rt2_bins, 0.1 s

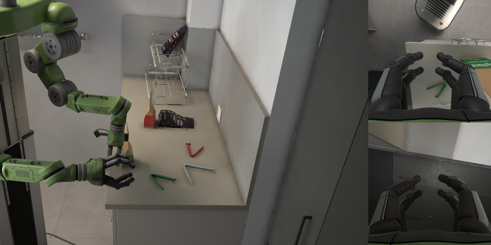R 541 -29 270, 77 64 -7, -6 18 98, 35, tips 18 -25 147, 18 25 147, -18 25 147, -18 -25 146. L 360 142 140, -6 -10 -99, -49 87 -6, 26, tips 18 21 147, 18 -21 146, -18 -21 146, -18 21 146. Base. Camera 1091 -964 1086, -32 81 -49, 91 41 9

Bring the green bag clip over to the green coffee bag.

0 128 127 128 128 128 128 185 128 128 128 128 128 128 128 128 128 128 128 128 128 127 128 128 128 128 202 128 128 128 128 128 128 128 128 128 128 128 128 140 119 123
